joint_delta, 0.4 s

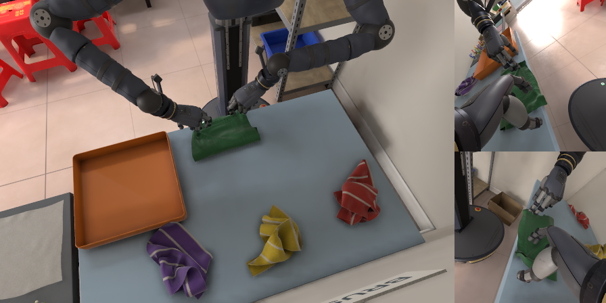R joints 19 77 -63 117 95 -36 -62, 290 -259 42, -5 1 -100, 14 99 0, 75, tips 15 2 125, 23 92 125, 6 92 125, -10 40 66, -22 39 59. L joints 48 26 -97 115 40 -48 12, 269 -63 42, -5 0 -100, -9 100 0, 66, tips 15 -6 124, 23 -87 125, 6 -88 125, -10 -40 66, -22 -39 60. Torso joints 765. Base. Camera 829 -262 847, -44 10 -89, 28 96 -3

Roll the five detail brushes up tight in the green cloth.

R503528509533437551651499t500500500i500500500m500500500l500500499 L470509550537425426616500t500500500i500500500m500500500r500500500l500500500 B500500500
